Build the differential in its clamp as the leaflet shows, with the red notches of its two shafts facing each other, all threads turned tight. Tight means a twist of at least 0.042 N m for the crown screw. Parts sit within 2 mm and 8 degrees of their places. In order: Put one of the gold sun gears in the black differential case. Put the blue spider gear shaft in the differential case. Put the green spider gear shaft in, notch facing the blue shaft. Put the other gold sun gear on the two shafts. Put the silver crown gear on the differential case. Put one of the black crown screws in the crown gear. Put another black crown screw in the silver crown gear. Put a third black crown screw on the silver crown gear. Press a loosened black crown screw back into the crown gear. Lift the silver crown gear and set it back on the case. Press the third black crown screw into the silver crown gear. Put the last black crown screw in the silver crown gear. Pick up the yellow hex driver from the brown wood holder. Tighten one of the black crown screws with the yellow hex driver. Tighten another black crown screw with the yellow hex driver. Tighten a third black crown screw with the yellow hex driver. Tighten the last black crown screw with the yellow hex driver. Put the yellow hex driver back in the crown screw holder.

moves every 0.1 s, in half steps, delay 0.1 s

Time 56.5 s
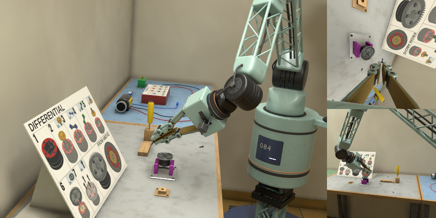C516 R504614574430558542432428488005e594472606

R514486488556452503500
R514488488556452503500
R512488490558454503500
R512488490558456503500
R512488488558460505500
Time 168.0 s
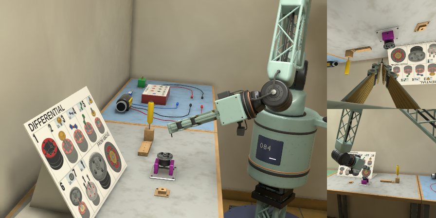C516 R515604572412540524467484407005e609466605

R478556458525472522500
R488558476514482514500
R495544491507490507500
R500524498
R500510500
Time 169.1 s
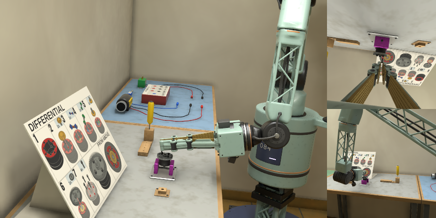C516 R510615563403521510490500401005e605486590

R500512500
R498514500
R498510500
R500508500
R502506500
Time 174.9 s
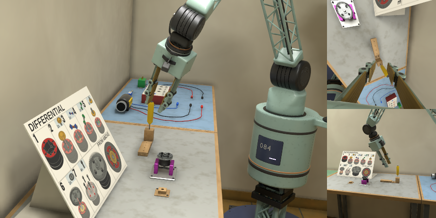C516 R499594618479590538418463544046e583445651

R485476566459566493500
R485488566462562494500
R486504561466556495500
R491504545474542496500
R495496528484528497500
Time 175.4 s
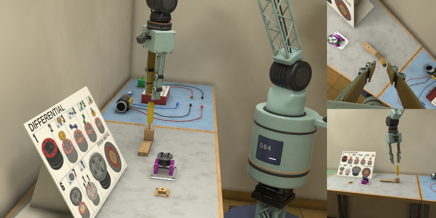C516 R495590636498600507460493591046e580437677

R498494512
hold
R500500500502500498500
hold
hold
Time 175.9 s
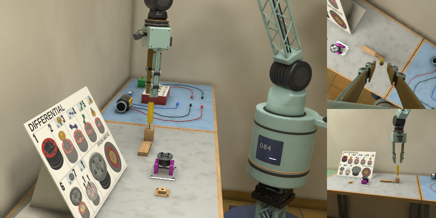C516 R494589639500600500472500596046e580435682

hold
hold
R500516500500500500490
R500532500
R500540500
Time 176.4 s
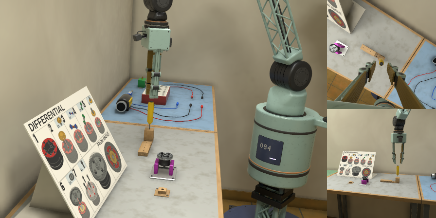C516 R494590639500600500472500596046e579436681

R500540500500500502500
R500550500
R500562500
R500564500
R500562500
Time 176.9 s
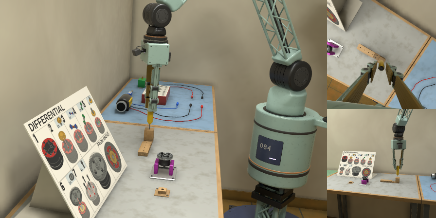C516 R494606639500600500472500596036e573440678

R500550500
R500536500
R500516500
hold
hold
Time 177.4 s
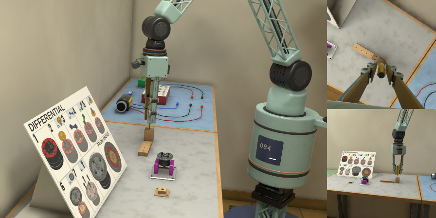C516 R494616639500600500472500596036e567445675

R502500500500500500464
hold
R500500500
hold
hold
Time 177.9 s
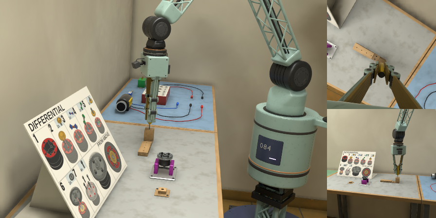C516 R494616639500600500472500596021e567445675

hold
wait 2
R500488500
R500472500
R500444500
R500426498500498500500
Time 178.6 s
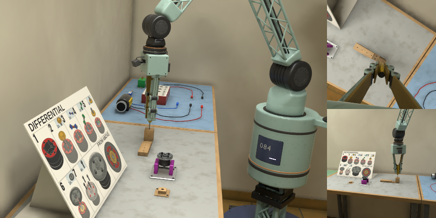C516 R495613639500600500472500596021e568444676

R501424492500488500500
R503436480500474498500
R506458462500454498500
R506478448502436498500
R508494440500426498500
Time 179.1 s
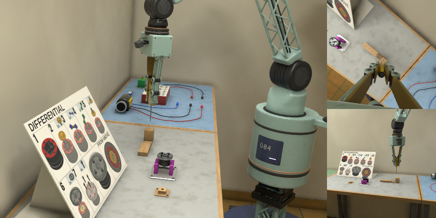C516 R495595635500600500453500588021e578438678

R510500439500422498500
R510500439498422498500
R510498439498422498500
R510498441496422499500
R512498439496422499500
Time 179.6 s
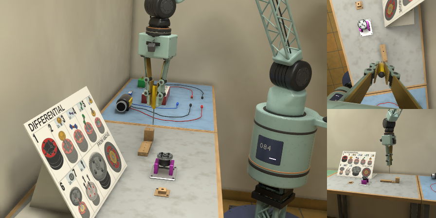C516 R498594619501600502406500534021e577441669

R510498439496422499500
R508498438498422498500
R510498441498422498500
R510498439496422499500
R510498439496424501500
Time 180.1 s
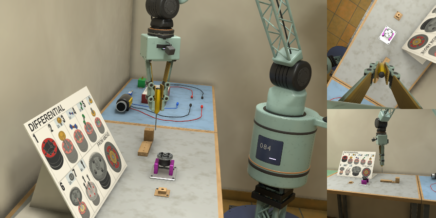C516 R500594604502600502406502467021e577444660

R510498439496424499500
R510498439498424500500
R510498439498422500500
R510498439496422499500
R510498439496424499500
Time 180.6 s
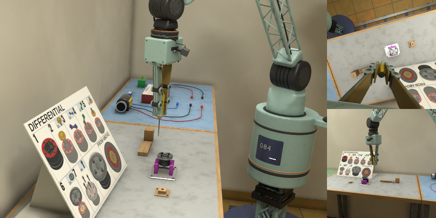C516 R503593585501600502460502409021e578448651

R510500439496424499500
R510502441498424500500
R509510445498430502500
R506518448496438501500
R506514462496454501500
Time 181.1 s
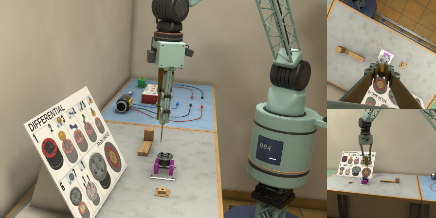C516 R505594569501600502530501405021e578453642

R504502478498472500500
R502498490498486500500
hold
hold
hold
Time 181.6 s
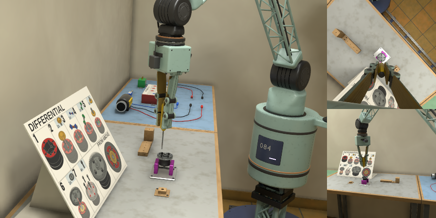C516 R506595563500600501553500415021e577455638

hold
hold
hold
R500516500
R502530502
R500526500
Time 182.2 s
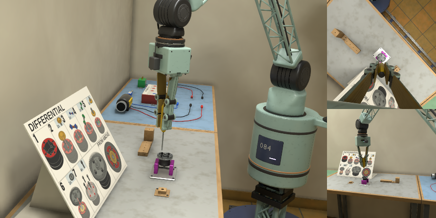C516 R506598563500600500553500415021e577456638

R500506500
hold
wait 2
R500500500
R500502500
R500504500
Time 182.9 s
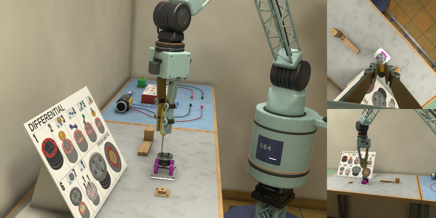C516 R506600563500600500553500415021e576456637

R500506500
hold
R500502500
hold
hold
hold
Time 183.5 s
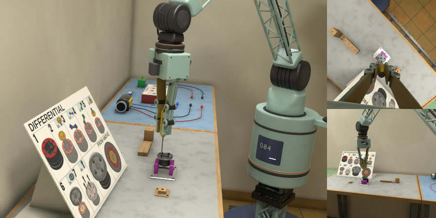C516 R506601563500600500553500415021e576457637

R500502500500534500500
R500504500500568500500
R500504500500578500500
R500504500500578500500
R500504500500580500500
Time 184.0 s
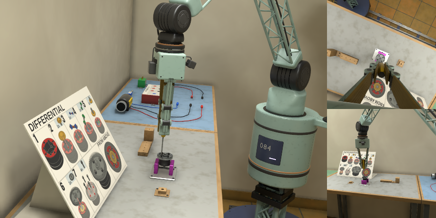C516 R506601563500600500508500400021e576457637

R500504500500580500500
R500502500500576500500
R500502500500550500500
R500502500500518500500
hold
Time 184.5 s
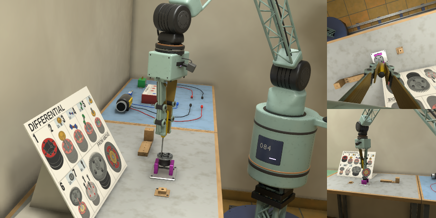C516 R506601563500600500450500414021e576457637

R500502500500500500500
hold
R500502500500502500500
R500502500500526500500
R500502502500558500500
R500502502500576500500
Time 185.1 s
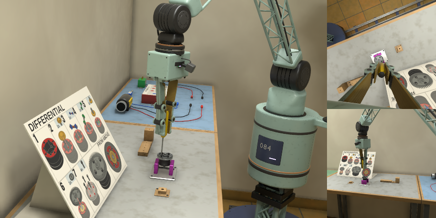C516 R506601563500600500437500422021e576457637

R500502500500580500500
R500502500500578500500
R500502500500578500500
R500502500500578500500
R500502500500578500500
